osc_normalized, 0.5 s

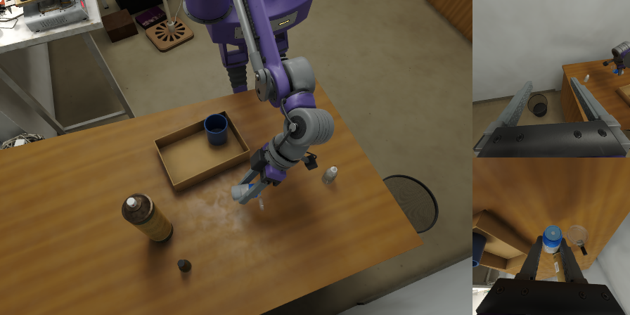R 596 -306 83, 2 -53 -85, 93 -30 21, 33. L 349 257 401, 87 -14 -47, -12 -99 6, 80. Camera 820 -400 733, -43 15 -89, 35 94 -1

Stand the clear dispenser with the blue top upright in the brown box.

[-0.181, -0.075, 0.027, 0.349, -0.430, -0.177, 0.42, 0.000, 0.000, 0.000, 0.000, 0.000, 0.000, -1.00]
